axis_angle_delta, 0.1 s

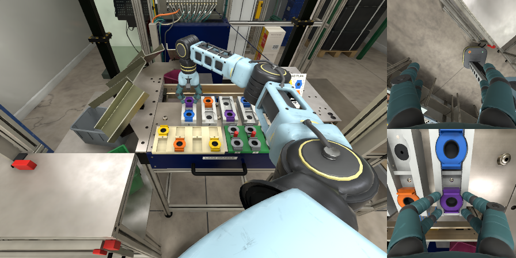R 563 -433 51, 0 0 -100, 66 75 0, 38, tips 19 -26 130, 19 27 131, -19 27 131, -19 -27 131. L 328 464 448, 0 0 -100, 0 -100 0, 112, tips 19 66 131, 19 -66 131, -19 -66 131, -19 66 131. Base. Head -42 48. Camera 112 -53 504, 50 -45 -75, -67 -74 0

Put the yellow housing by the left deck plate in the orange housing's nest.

right position: 0.0 0.0 0.0; gripper: 4.2; thumb: -0.1 -0.3 0.0; index: 0.0 0.1 0.0; middle: 0.0 0.1 0.0; ring: 0.0 -0.2 0.0
left position: 0.0 0.0 0.0; rotation: -0.08 -1.00 0.00 0.1
head: 0.1 -0.1
